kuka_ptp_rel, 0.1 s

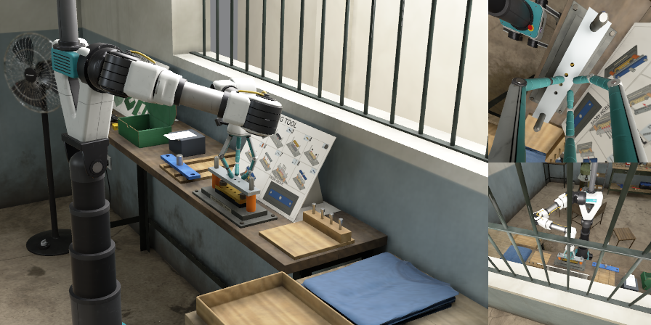R joints 69 50 -85 123 75 -87 82, 463 -157 107, -4 3 -100, 99 -15 -4, 25, tips 0 -19 196, 13 7 195, -19 12 198. Torso joints 476. Base. Camera -883 -1799 916, 60 72 -34, 77 -64 1

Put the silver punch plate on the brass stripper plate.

PTP_REL {A1 0.53, A2 0.06, A3 0.41, A4 0.38, A5 0.74, A6 -0.57, A7 0.20}
GRIP(38.2)
SET_index({index_x 0.8, index_y 1.1, index_z -0.2})
SET_middle({middle_x -1.5, middle_y 0.2, middle_z 0.1})
